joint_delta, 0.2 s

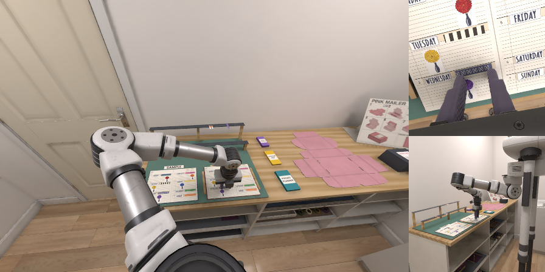R joints -42 104 106 130 95 67 -89, 605 -133 881, 10 -3 -99, 2 -100 4, 29. Torso joints 674. Base. Camera 255 -6 1477, 78 -5 -63, -7 -100 0

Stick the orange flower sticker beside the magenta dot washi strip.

R503508481431464510571500 B500500500
